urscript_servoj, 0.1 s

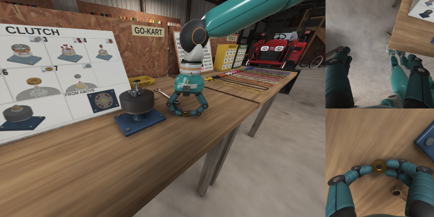R joints 63 91 -75 123 81 -66 19, 342 -357 -1, 0 -1 -100, 86 51 -1, 26, tips 0 -24 129, 12 20 130, -12 18 130. L joints 131 79 -88 76 -64 115 -62, 445 355 426, 0 0 -100, 0 -100 0, 126, tips 0 75 145, 12 -74 147, -12 -74 147. Torso joints 475. Base. Head -46 30. Camera 171 -65 213, 60 -62 -50, -72 -70 0
servoj([1.1004, 1.5857, -1.3128, 2.1514, 1.4143, -1.1459, 0.3361]) # right
rq_move(203) # right
set_thumb([0.000, -0.024, 0.129]) # right
set_index([0.012, 0.020, 0.130]) # right
set_middle([-0.012, 0.018, 0.130]) # right
servoj([2.2783, 1.3857, -1.5354, 1.3349, -1.1206, 1.9987, -1.0770]) # left
rq_move(0) # left
set_thumb([0.000, 0.075, 0.145]) # left
set_index([0.012, -0.074, 0.147]) # left
set_middle([-0.012, -0.074, 0.147]) # left
set_torso([0.475])
set_base([0.000, 0.000, 0.0000])
set_head([-0.8007, 0.5187])

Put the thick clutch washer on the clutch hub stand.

rq_move(215) # right
set_thumb([0.000, -0.021, 0.128]) # right
set_index([0.012, 0.016, 0.129]) # right
set_middle([-0.012, 0.016, 0.129]) # right
